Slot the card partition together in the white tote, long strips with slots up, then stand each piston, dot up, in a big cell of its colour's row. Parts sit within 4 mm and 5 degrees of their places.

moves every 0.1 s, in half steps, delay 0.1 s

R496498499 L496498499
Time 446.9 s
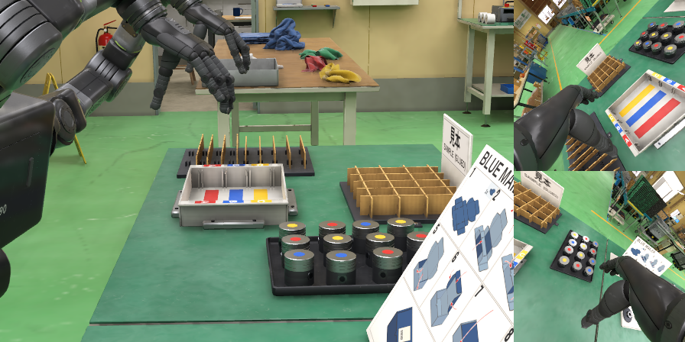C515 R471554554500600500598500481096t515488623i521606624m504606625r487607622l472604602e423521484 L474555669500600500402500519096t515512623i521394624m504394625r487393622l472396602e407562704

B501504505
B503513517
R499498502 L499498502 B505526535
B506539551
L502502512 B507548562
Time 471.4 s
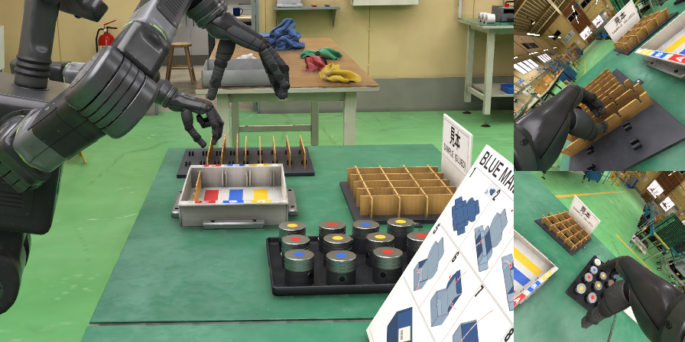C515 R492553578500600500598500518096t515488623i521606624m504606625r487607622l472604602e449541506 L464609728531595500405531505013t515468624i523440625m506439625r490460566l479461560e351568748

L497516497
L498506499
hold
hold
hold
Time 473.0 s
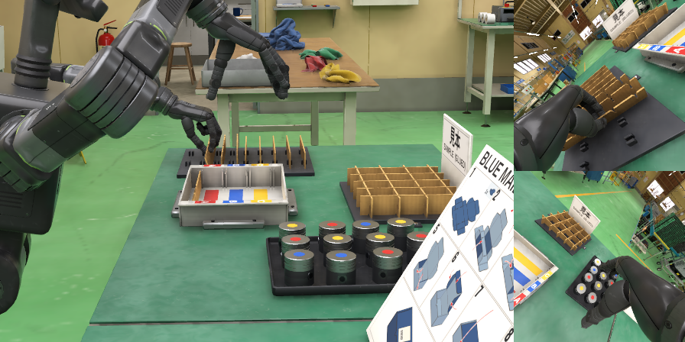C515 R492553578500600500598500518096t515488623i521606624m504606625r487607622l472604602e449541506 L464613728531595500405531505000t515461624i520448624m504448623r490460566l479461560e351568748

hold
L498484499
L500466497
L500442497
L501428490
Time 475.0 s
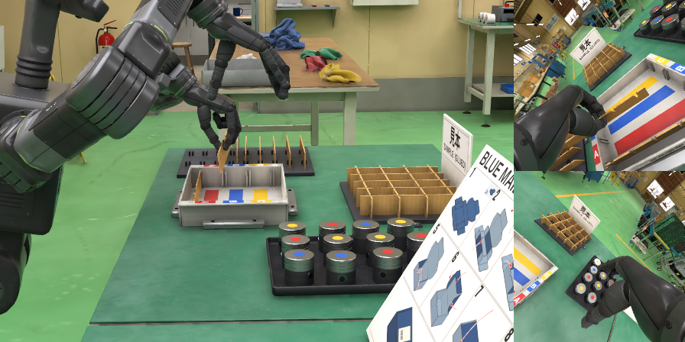C515 R492553578500600500598500518096t515488623i521606624m504606625r487607622l472604602e449541506 L477595653513599505401512504000t515461624i521448624m505447624r490460566l479461560e440572727

L496510414e547432432
L496514441500500503500e531462450
L496514462
L497508482
L498502496499500502500
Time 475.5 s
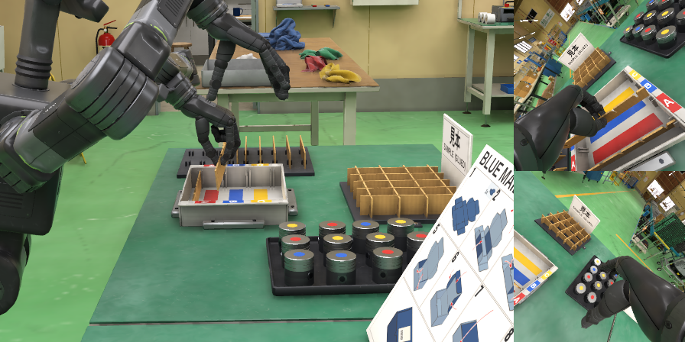C515 R492554578500600500598500518096t515488623i521606624m504606625r487607622l472604602e449541506 L477598638510599507401510504000t515461624i521448624m505447624r490460566l479461560e448563715

hold
hold
L497498500
L497500500502500501500
L499502502503498505500
L502502501505496507500
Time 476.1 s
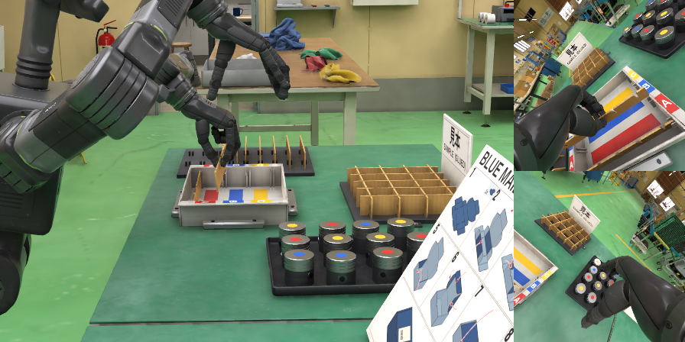C515 R492553578500600500598500518096t515488623i521606624m504606625r487607622l472604602e448541506 L477598638508599507400508504000t515461624i521448624m505447624r490460566l479461560e448563714

L502502501505496507500e502484491
L500502500506496508500e502476489
L500502500505496510500e501476490
L500506500
L499510502500498503500
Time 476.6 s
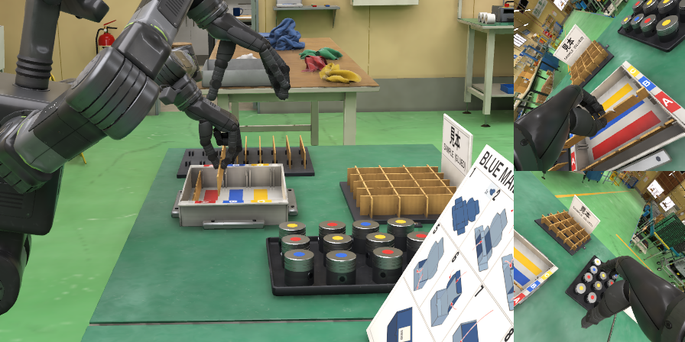C515 R492553578500600500598500518096t515488623i521606624m504606625r487607622l472604602e449541506 L477599638501599511400501501000t515461624i521448624m505447624r490460566l479461560e449559712

L499512502
L497510500
L497508497
L497506497
L497504500497500500500
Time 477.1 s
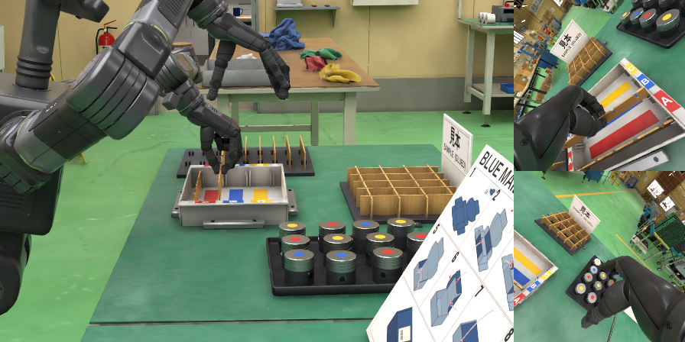C515 R492553578500600500598500518096t515488623i521606624m504606625r487607622l472604602e449541506 L477602638500599512400500500000t515461624i521448624m505447624r490460566l479461560e450561711

L499504502496500499500
L497506503496500499500
L497508503496500499500
L497512503494500500500
L497516503e496508507
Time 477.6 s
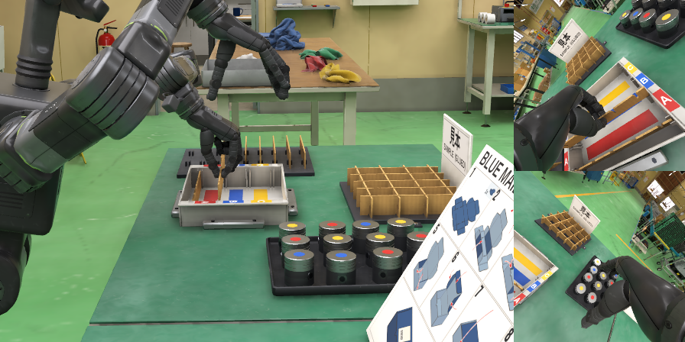C515 R492553578500600500598500518096t515488623i521606624m504606625r487607622l472604602e449541506 L477604638500600508400500500000t515461624i521448624m505447624r490460566l479461560e449563713

L497520503
L499524502
L499528502
L499526502
L497522503
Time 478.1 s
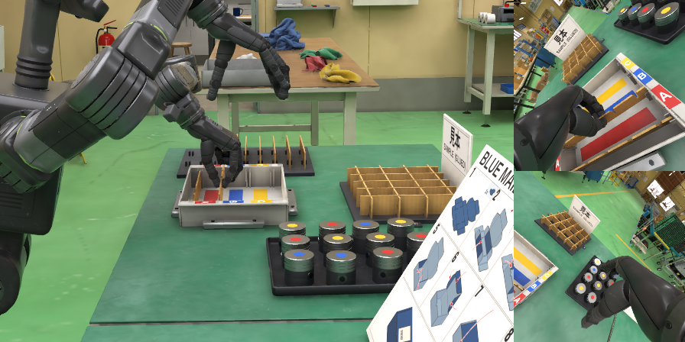C515 R492553578500600500598500518096t515488623i521606624m504606625r487607622l472604602e448541506 L477611638500600507400500500000t515461624i521448624m505447624r490460566l479461560e449566714

L497518503
L499512502
hold
hold
hold
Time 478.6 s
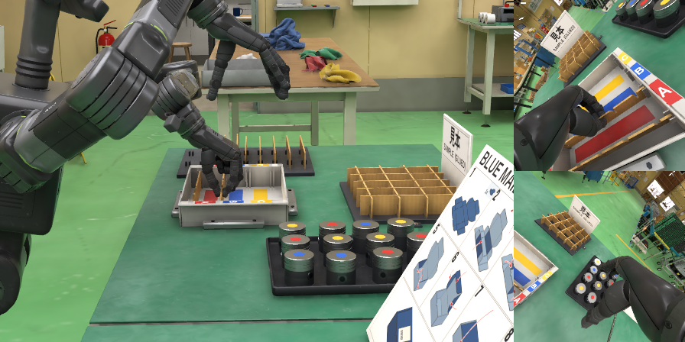C515 R492553578500600500598500518096t515488623i521606624m504606625r487607622l472604602e448541506 L477614638500600507400500500000t515461624i521448624m505447624r490460566l479461560e449568714

hold
hold
L496500505
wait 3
Lt500499500i500501500m499500500
Lt501500500i500501500m500501500
L497498503t500501500i500499500m500499500
L497494503t500501500i500499500m500498500
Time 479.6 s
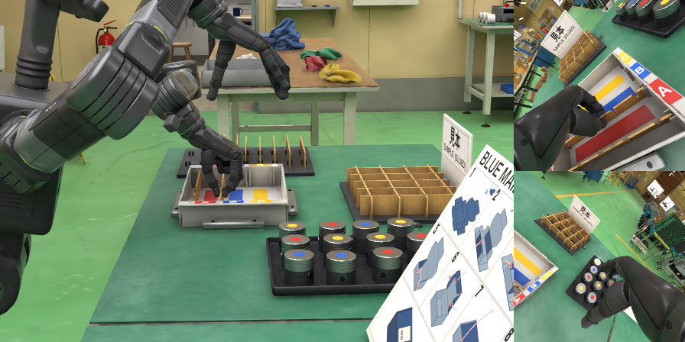C515 R492553578500600500598500518096t515488623i521606624m504606625r487607622l472604602e448541506 L477614638500600507400500500000t516462625i521447625m504447624r490460566l479461560e449568715

L497484503t500502500i500498500m500498500
L497470500t500503500i500497500m500497500
L499452502
L498438509498500499500t500503499i501497500m501497500e489464509
L497432540498502496500t499502500i501497501m501497501e466464542
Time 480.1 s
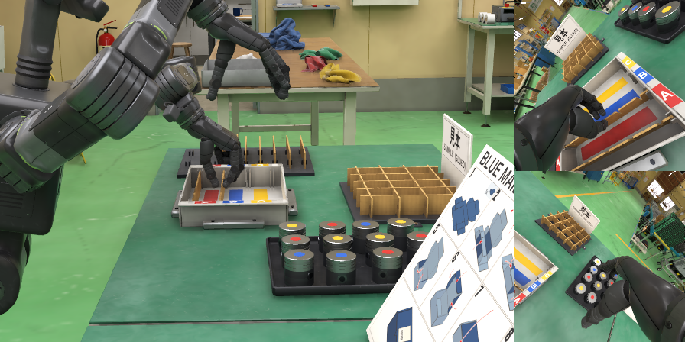C515 R492553578500600500598500518096t515488623i521606624m504606625r487607622l472604602e448541506 L477608639500600507400500500007t516465624i521443624m504443624r490460566l479461560e449566714

L494438574498502490500i502497501m501497501
L490456603498502487500m501497501
L489478613498502487500i501498500
R499498502 L491492617498502487500
L491496617498502487500
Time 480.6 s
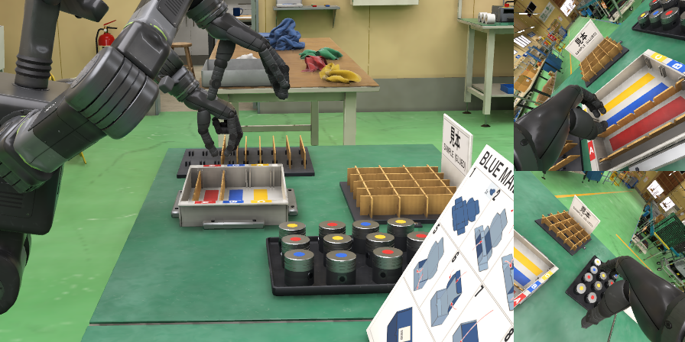C515 R492553578500600500598500518096t515488623i521606624m504606625r487607622l472604602e448541506 L476597659509599505400509502013t515467625i523440625m506439625r490460566l479461560e433563732

L489498618499502486500e365534581
L491498617499502486500e358530567
L491500617499502486500e355528551
L491500617498502487500e355526535
L492498618496500486500e357520521
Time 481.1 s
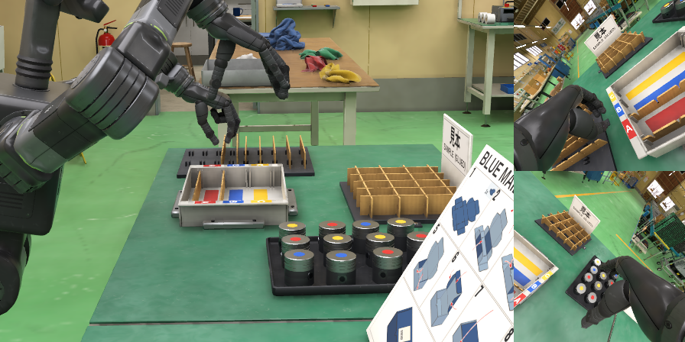C515 R492553578500600500598500518096t515488623i521606624m504606625r487607622l472604602e449541506 L475597692522598503402522504013t515467625i523439625m506439625r490460566l479461560e393572753

L492500618496500486500
L492502615499502486500
L492508613499502486500
L491518598498502487500
L492526578498500490500
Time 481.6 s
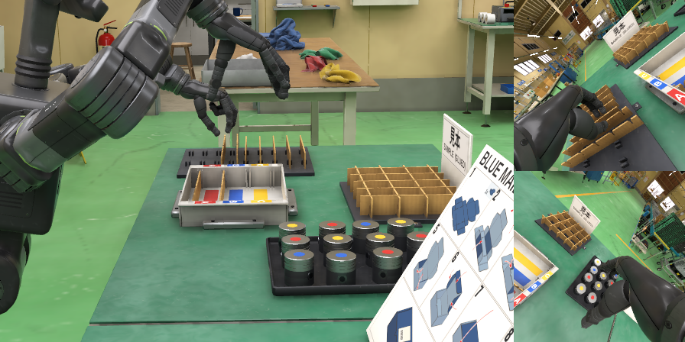C515 R492553578500600500598500518096t515488623i521606624m504606625r487607622l472604602e449541506 L473599720533595500406533504013t515467625i523439625m506439625r490460566l479461560e364575752

L496530550500500494500
L499530526501500496500
L499520507
hold
hold
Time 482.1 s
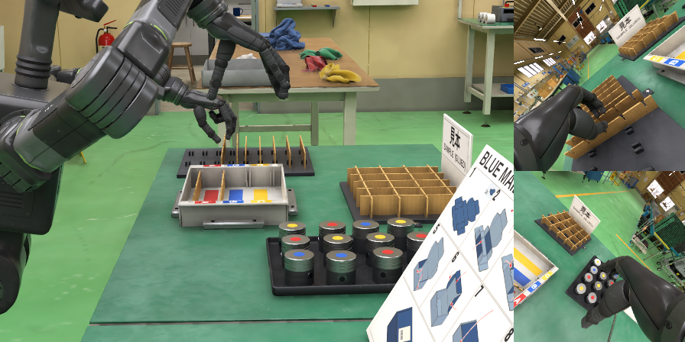C515 R492553578500600500598500518096t515488623i521606624m504606625r487607622l472604602e449541506 L473605727536593500407536504013t515467625i523439625m506439625r490460566l479461560e358574751

hold
hold
hold
L500496497
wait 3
L498510496
L498524496
L497532497
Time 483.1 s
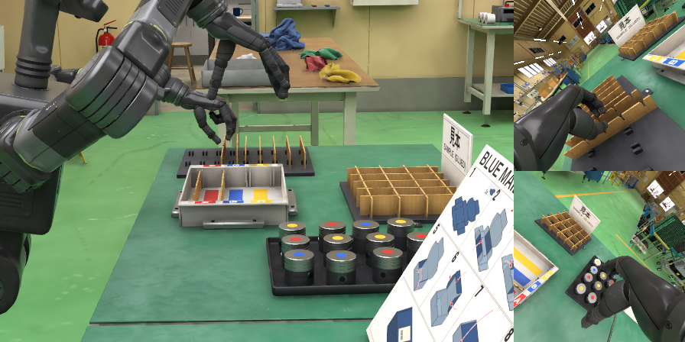C515 R492553578500600500598500518096t515488623i521606624m504606625r487607622l472604602e449541506 L473606727536593500407536505013t515467625i523439625m506439625r490460566l479461560e359574751

L498530499
L498524499
L498516499
L498506499
hold
